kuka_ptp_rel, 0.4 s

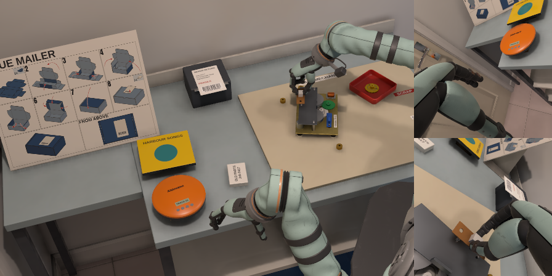R joints 2 53 5 96 82 -71 5, 432 -455 87, 0 1 -100, 96 27 0, 1, tips 13 31 104, 14 51 105, 5 38 53. L joints 19 -6 -19 131 43 -146 73, 392 102 194, 0 0 -100, -100 0 0, 81, tips 13 10 103, 18 -89 104, 3 -89 105. Torso joints 329. Base. Camera 84 775 1222, 33 -62 -71, -92 -39 -8

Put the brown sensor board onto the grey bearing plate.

R: PTP_REL {A1 0.05, A2 -0.56, A3 -0.01, A4 -1.88, A5 0.10, A6 1.01, A7 -2.31}
R: GRIP(0.0)
